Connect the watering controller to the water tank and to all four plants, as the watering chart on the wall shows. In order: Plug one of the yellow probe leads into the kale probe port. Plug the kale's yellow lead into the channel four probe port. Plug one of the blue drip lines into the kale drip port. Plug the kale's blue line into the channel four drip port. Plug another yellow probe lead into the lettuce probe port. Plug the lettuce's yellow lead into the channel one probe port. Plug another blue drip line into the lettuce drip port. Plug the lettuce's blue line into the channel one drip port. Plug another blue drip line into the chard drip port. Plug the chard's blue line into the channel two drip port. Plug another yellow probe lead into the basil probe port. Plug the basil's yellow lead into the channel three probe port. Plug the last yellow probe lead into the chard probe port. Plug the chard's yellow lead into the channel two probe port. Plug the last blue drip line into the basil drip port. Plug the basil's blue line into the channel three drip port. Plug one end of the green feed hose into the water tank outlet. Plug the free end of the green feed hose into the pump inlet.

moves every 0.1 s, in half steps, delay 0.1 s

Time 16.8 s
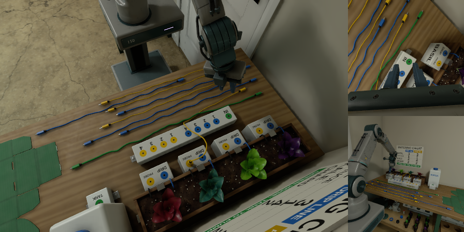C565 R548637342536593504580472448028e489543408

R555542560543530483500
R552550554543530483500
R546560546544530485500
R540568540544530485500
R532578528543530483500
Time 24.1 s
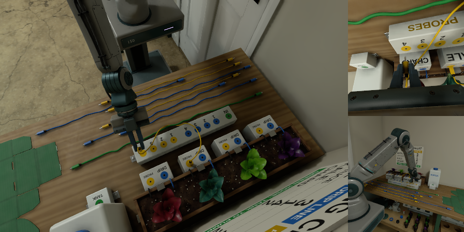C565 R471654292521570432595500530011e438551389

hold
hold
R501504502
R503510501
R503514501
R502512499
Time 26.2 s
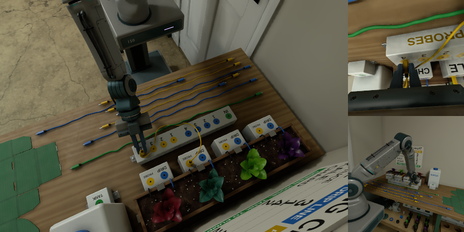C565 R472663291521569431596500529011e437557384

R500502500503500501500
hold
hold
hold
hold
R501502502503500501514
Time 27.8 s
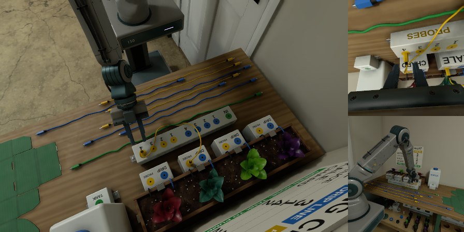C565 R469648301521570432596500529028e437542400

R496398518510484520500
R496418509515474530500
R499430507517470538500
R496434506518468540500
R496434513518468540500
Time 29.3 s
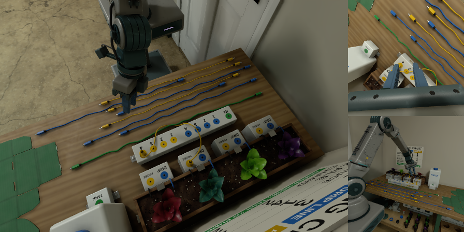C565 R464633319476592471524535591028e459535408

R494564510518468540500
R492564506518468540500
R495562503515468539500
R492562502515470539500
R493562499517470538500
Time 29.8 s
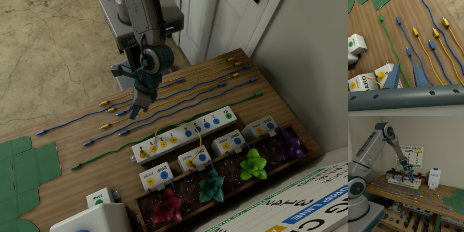C565 R463649320453584474486522597028e470544397

R492562497518468540500
R493562495517468538500
R494558496512476528500
R494554496505490513500
R493536499500498504500
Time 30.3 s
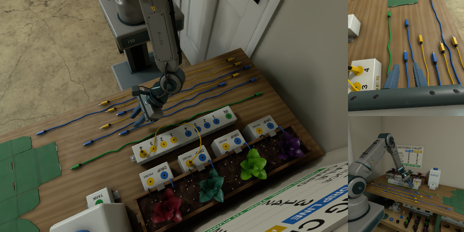C565 R461664319436571471459500591028e480556388

hold
R500502500
hold
R500500500500500500495
R493502495
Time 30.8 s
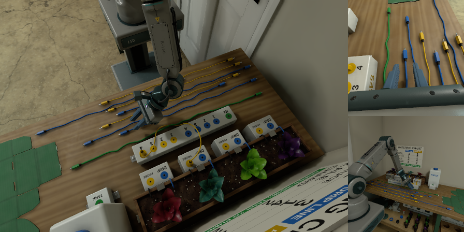C565 R460668319435570471459500591028e481558388

R481504489
R469506482500502500500
R463508481
R463514481500502500500
R466520481500502500500
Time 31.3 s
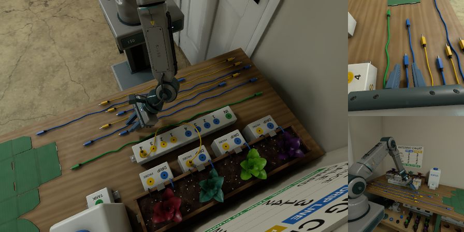C565 R454669316435570472460500592023e478560385

R477522485
R487524493
R495520498
R500516500500500500496
R501510502
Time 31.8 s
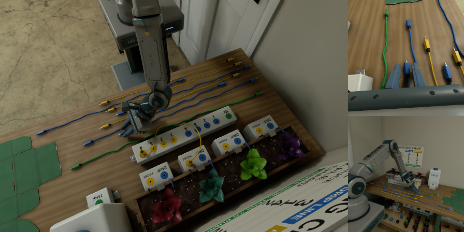C565 R450675313435570472461500592023e477564382

R500506504
hold
hold
R499502503502500499481
hold
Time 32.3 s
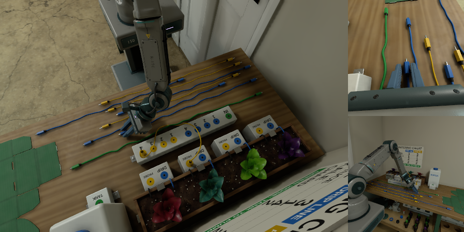C565 R450675314434570472461500592012e478564382

hold
hold
R504482498
R510458497498502496500
R515430495494514483500
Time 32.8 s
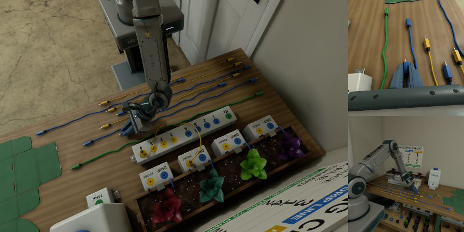C565 R451672314435571472461501592011e477562383

R520414495488524468500
R522406491485530461500
R523406493484532459500
R527410491485532456500
R529412490485532456500
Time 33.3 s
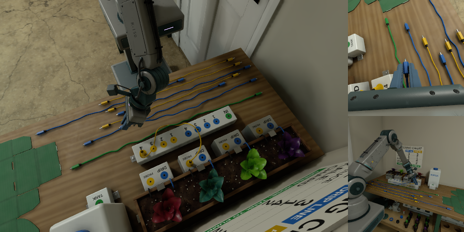C565 R456649312455586476489521597011e465547393

R537416485483532457500
R549422482484532459500
R561432478485530458500
R568442475485530456500
R575452471483532457500
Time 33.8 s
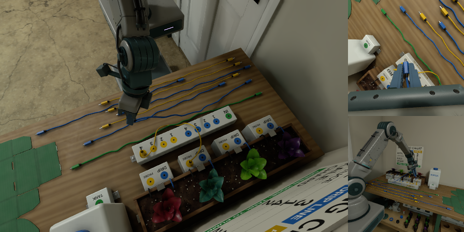C565 R470630307481594472526532591011e459540400

R581460470483532457500
R587468469483532457500
R588474466483530457500
R588476466483530457500
R588478466483530457500
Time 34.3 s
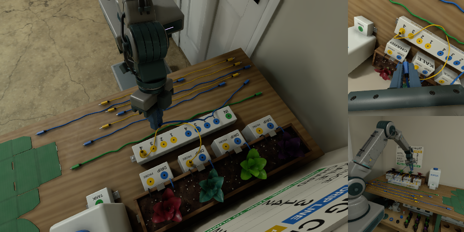C565 R492622298507591459562528573011e460540400

R588478466483532457500
R591482467483532457500
R591494467483532457500
R587514469484530459500
R575548471486526464500
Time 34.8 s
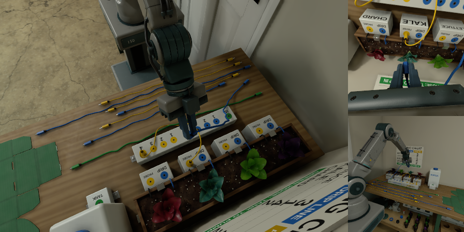C565 R515620290524578442587509548011e468543399

R560580476488520472500
R536610486492512484500
R515624495
R502606499
R498572501
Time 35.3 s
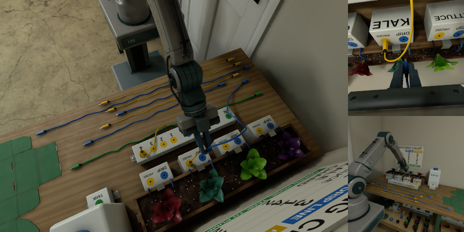C565 R523645286528570435592500539011e478554390

R499532503
R499512503
hold
hold
hold
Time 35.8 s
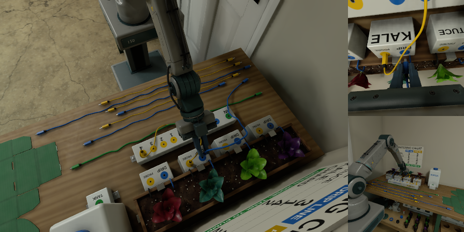C565 R523649286528570435592500539011e479556389

hold
R500502500
R499506498
R499510498
R499512498
R500512500
R500512500
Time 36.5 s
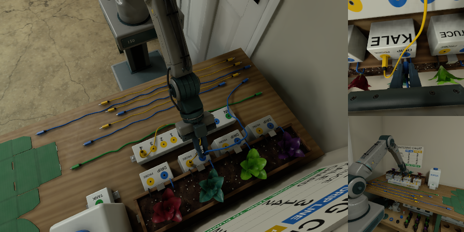C565 R523652286528570435592500539011e479557388

R500512500
R500512500
R500512500
R500512500
R500516500
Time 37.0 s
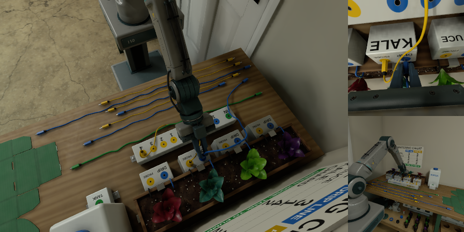C565 R523654286528570435592500539011e480558387

R500518500
R500502500500500500500
hold
R500498500503500501500
hold
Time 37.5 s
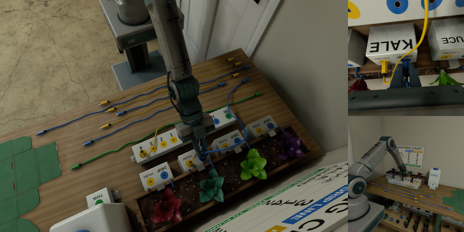C565 R523654286528570435592500539011e480558387

hold
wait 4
R500502500
R500506500
R500512500
R500516500
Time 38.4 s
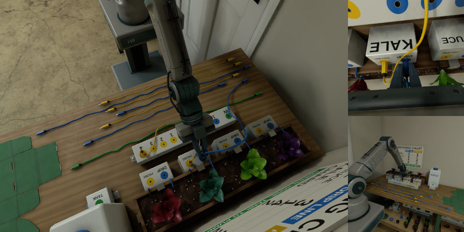C565 R523654286528570434592500539011e480558387

R500522500
R500526500
R500530500
R500534500
R501502497500500500500
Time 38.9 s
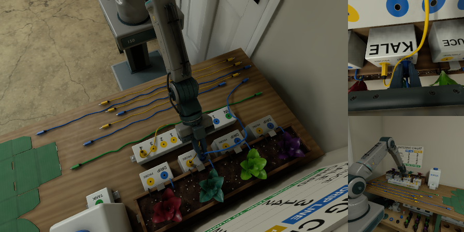C565 R523656286529569433592500539011e480559386

R500502500503500501500
hold
hold
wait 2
R500502500501500502514
R500502500503500501500
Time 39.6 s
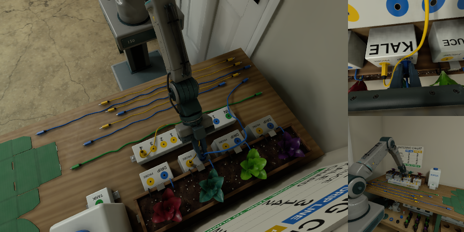C565 R523656286529570434592500539011e480559387

hold
R500500500
R500500500500500500503
R496488511
R488470524
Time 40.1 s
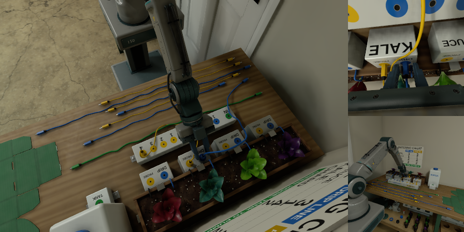C565 R523656286528571435592500539028e480558387

R481438541
R478408549
R480386544503502501500
R486378534508504498500
R496380527520510495500
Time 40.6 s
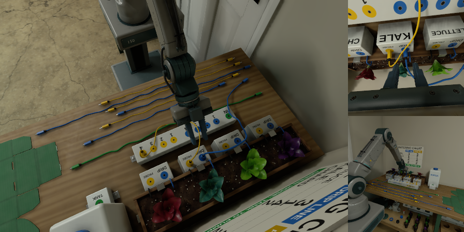C565 R519636296528571435592499539028e473542401

R505384527532520493500
R526406547542526490500
R548440572546526490500
R560478588546526490500
R568508594544528489500
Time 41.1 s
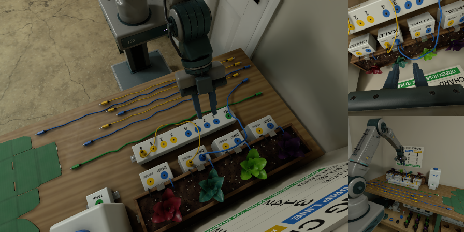C565 R524613309524586455597483518028e475536411

R570528594544528489500
R568536594546528490500
R567538592546528490500
R566540590546528488500
R567538592546526488500
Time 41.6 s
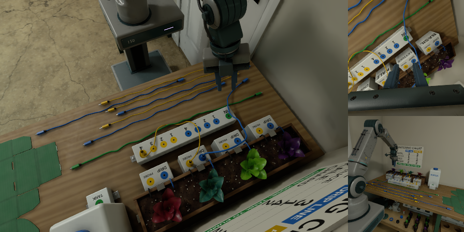C565 R542620333525596485595473484028e482538411

R566538590546526488500
R565542588544526489500
R562548587544528489500
R559558580546528488500
R556570570546526488500
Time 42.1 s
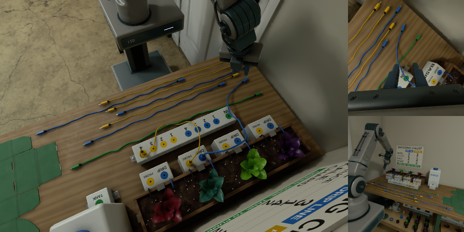C565 R558631356535592515584477451028e488543407

R547584557544526489500
R540594547544528489500
R529602535544528489500
R522610520543528487500
R515598512533522490500
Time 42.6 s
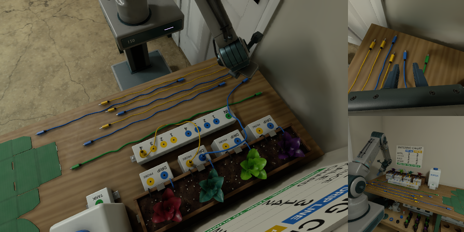C565 R569654368550577539568494427028e491558393

R508574507517512494500
R504542504
hold
R499504498
hold
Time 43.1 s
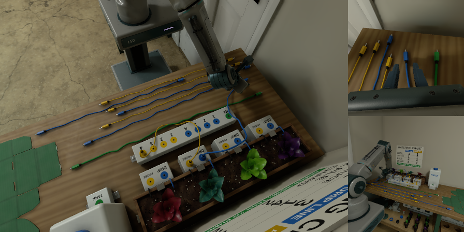C565 R571668370556571543561500421028e492566387

hold
R504502504
R514504511
R523508520
R530510523500502500500
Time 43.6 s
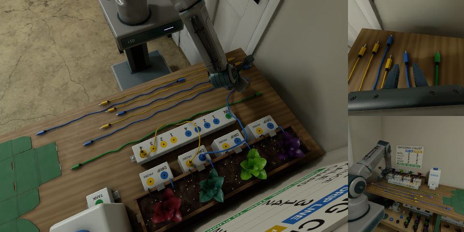C565 R574669372556571543562500421028e494566388

R530514523
R527520522
R519524515
R509522509
R503518501
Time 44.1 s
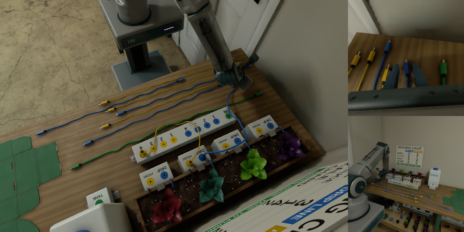C565 R579674376556571543561500421028e497570388

R500516500
R500510500
R498506501500500500472
hold
hold
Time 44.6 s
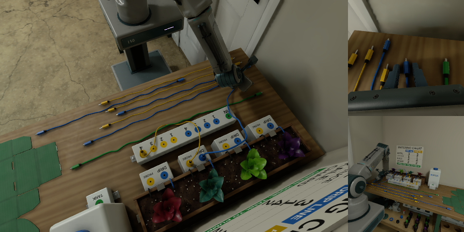C565 R579675377556570544561500421012e498571387

hold
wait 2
R499486494
R495462489496500502500
R487424487484490504500
R481398485469480509500
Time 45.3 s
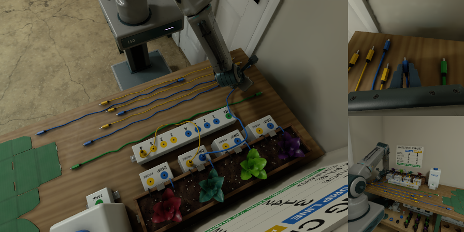C565 R578671375556572542561499421011e496565390

R479386481461474511500
R478386478456472511500
R469392471456472511500
R464396464456472511500
R451408453457472513500
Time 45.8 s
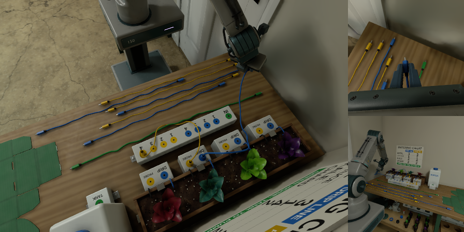C565 R572643369541588524578480441011e493545409

R442420442457472513500
R432438432457474513500
R425452424456474511500
R421466419456472511500
R418474418456472511500
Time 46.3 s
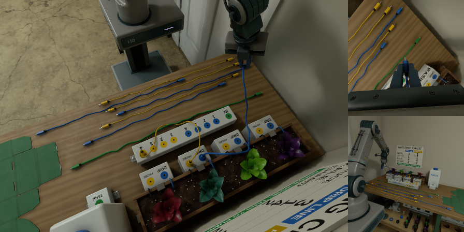C565 R555626353528596497592472472011e485536417

R417476416456472511500
R417476416456474511500
R417476416454474512500
R419478416454474512500
R418482414457474513500
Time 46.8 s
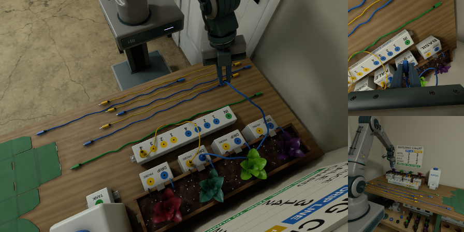C565 R534620331524591466597477506011e477532420

R417494416457474513500
R423526423456472511500
R435556434458474510500
R456590453464478509500
R478612475474484506500
